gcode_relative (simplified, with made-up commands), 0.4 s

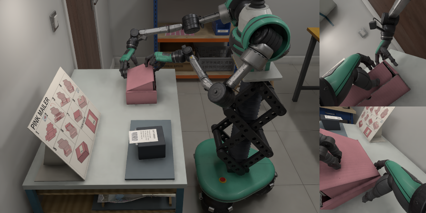R 627 -96 57, -27 28 -92, 69 72 2, 95, tips 14 -8 124, 24 104 123, 6 102 125, -10 40 66, -21 39 60. L 519 -51 116, 58 -7 -81, -80 11 -59, 37, tips 17 -22 125, 24 -74 125, 7 -73 125, -10 -41 63, -21 -40 57. Base. Camera 480 1403 901, 0 -81 -58, -100 0 0

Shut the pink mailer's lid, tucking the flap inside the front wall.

T1 G91 G1 X0.0 Y0.0 Z0.0 A0.0 B0.0 C0.0 S94.2
T1 M100 (index) 0.3 -2.2 0.7
T2 G91 G1 X-9.8 Y0.4 Z-9.7 A-2.5 B8.0 C2.1 S40.0
T2 M100 (thumb) -0.5 3.5 0.0
T2 M100 (index) -0.2 -4.3 0.1
T2 M100 (middle) 0.3 -3.8 0.7
